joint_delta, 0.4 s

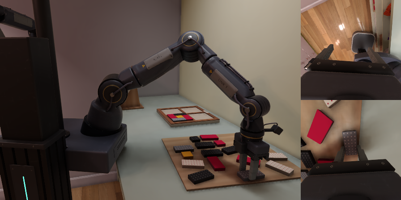R joints 77 42 -45 80 44 54 -63, -60 -686 30, 0 0 -100, -93 -36 0, 38. L joints 1 -4 3 106 -20 80 6, 340 286 314, 0 0 -100, 0 -100 0, 110. Torso joints 523. Base. Camera -722 -454 436, 96 13 -25, 14 -99 -1

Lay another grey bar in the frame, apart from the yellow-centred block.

R458448476522460521523494 B500500500
